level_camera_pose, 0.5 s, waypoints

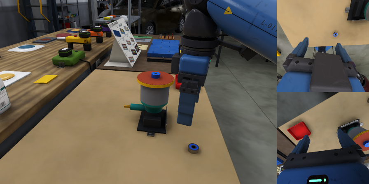R 225 193 737, 0 100 0, -39 0 -92, 94. L 116 218 368, 0 100 0, 39 0 92, 94. Base. Camera 416, 1 44 90, 100 -1 0
R556548434500600500461500408094 L529554342500600500539500592094 B500500500

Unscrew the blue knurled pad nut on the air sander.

L529555342500600500539500592094 B567449500
